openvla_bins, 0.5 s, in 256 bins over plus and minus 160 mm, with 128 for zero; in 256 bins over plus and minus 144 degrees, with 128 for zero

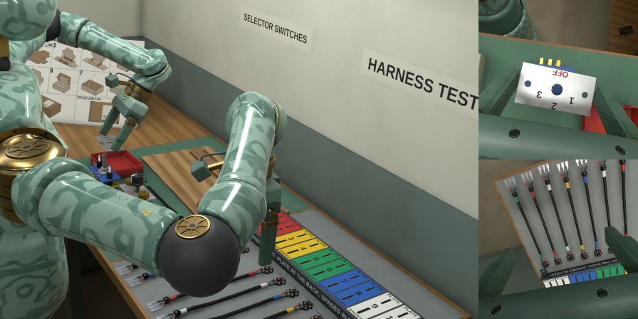R 12 131 996, -7 91 42, -48 -39 78, 110. L -324 -54 1510, -53 84 12, -45 -41 79, 93. Base. Camera 764, 6 -91 -41

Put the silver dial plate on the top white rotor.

128 128 128 128 128 128 255 122 137 123 128 126 127 189 128 128 128
